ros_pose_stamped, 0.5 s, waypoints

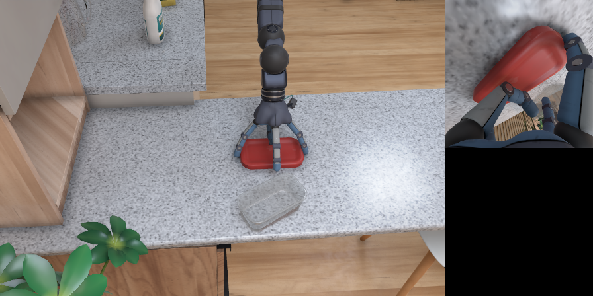R 268 -57 11, 42 -8 -91, 89 -16 42, 43, tips 0 27 97, 92 0 143, 0 86 147, -92 0 143. Base. Camera 936 -353 842, -64 15 -75, 23 97 0
pose: {position: {x: 0.2676, y: -0.0565, z: 0.0110}, orientation: {x: 0.749, y: 0.626, z: 0.139, w: 0.167}}
gripper: {position: 0.0426}
thumb: {thumb_x: 0.0000, thumb_y: 0.0271, thumb_z: 0.0970}
index: {index_x: 0.0921, index_y: 0.0001, index_z: 0.1434}
middle: {middle_x: 0.0000, middle_y: 0.0857, middle_z: 0.1467}
ring: {ring_x: -0.0924, ring_y: 0.0001, ring_z: 0.1432}
base: {forward: 0.0000, left: 0.0000, turn_left: 0.000}

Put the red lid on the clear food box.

pose: {position: {x: 0.2819, y: -0.0606, z: 0.0821}, orientation: {x: 0.738, y: 0.639, z: 0.144, w: 0.164}}
gripper: {position: 0.0427}
thumb: {thumb_x: 0.0000, thumb_y: 0.0271, thumb_z: 0.0969}
index: {index_x: 0.0764, index_y: 0.0000, index_z: 0.1495}
middle: {middle_x: 0.0000, middle_y: 0.0856, middle_z: 0.1468}
ring: {ring_x: -0.0766, ring_y: 0.0000, ring_z: 0.1495}
base: {forward: 0.0000, left: 0.0002, turn_left: 0.000}
